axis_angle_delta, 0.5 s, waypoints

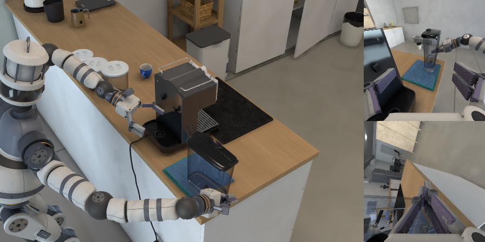R 513 -659 58, 88 9 -47, -41 -35 -84, 0. L 429 -304 190, 40 -87 -29, -91 -41 -1, 120. Camera -193 -1360 1223, 44 63 -64, 82 -57 1

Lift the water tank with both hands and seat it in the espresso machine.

right position: -0.2 4.4 -0.1; rotation: -0.01 0.01 1.00 4.1
left position: 0.0 0.0 0.0
